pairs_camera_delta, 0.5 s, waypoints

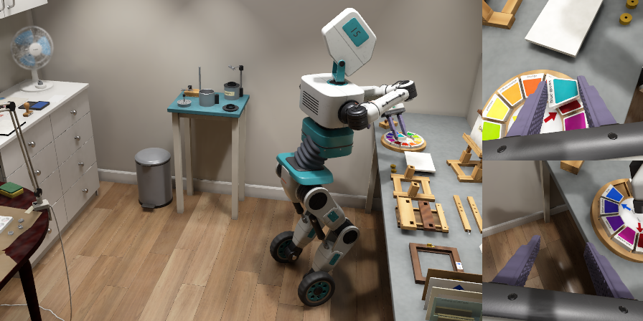R 664 -200 2814, 41 47 79, 76 31 -58, 70. L 857 -138 2753, 26 95 -18, -93 20 -31, 47. Base. Camera 1958, 1 -89 -45

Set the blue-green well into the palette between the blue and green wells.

R: position x=+0 y=+0 z=+0 | L: position x=+39 y=-39 z=+80 rotation rx=+2.0 ry=-29.9 rz=-17.5 grip=-10 | base forward=+0 left=+0 turn_left=+0.0
